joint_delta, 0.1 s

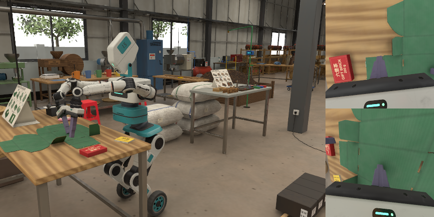R joints 99 27 -106 77 -60 56 -133, 559 -28 18, 6 50 -86, -10 -86 -50, 0. L joints 110 21 -119 57 -69 73 -150, 655 201 65, 21 0 -98, -1 -100 0, 0. Torso joints 228. Base. Camera 1410 1633 556, -72 -67 -21, -68 73 0

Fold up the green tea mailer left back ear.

R497498499499500500499501 L457486498458479453491500 B500500500
